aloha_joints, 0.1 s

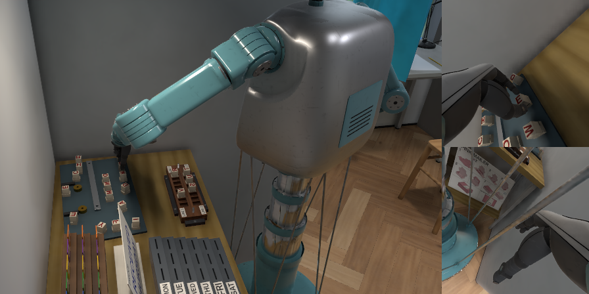R joints -32 29 -29 121 5 -49 -2, 161 -151 -5, -11 -10 -99, 76 63 -15, 96, tips 15 -12 123, 21 106 124, 4 106 125. L joints 33 57 -64 87 40 -28 20, 460 344 42, 4 9 -100, -92 39 0, 15, tips 15 -25 124, 15 -68 126, 6 -43 74. Torso joints 431. Base. Camera -578 987 869, 57 -63 -53, -71 -70 7
[0.574, 1.001, -1.120, 1.525, 0.706, -0.480, 0.343, 0.16, 0.015, -0.025, 0.124, 0.015, -0.068, 0.126, 0.006, -0.043, 0.074, -0.554, 0.500, -0.502, 2.107, 0.084, -0.851, -0.027, 1.00, 0.015, -0.012, 0.123, 0.021, 0.106, 0.124, 0.004, 0.106, 0.125, 0.431, 0.000, 0.000, 0.000]

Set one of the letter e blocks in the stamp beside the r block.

[0.569, 0.997, -1.121, 1.516, 0.702, -0.473, 0.343, 0.15, 0.015, -0.025, 0.124, 0.015, -0.068, 0.126, 0.006, -0.043, 0.074, -0.554, 0.500, -0.502, 2.107, 0.084, -0.851, -0.027, 1.00, 0.015, -0.012, 0.123, 0.021, 0.106, 0.124, 0.004, 0.106, 0.125, 0.431, 0.000, 0.000, 0.000]
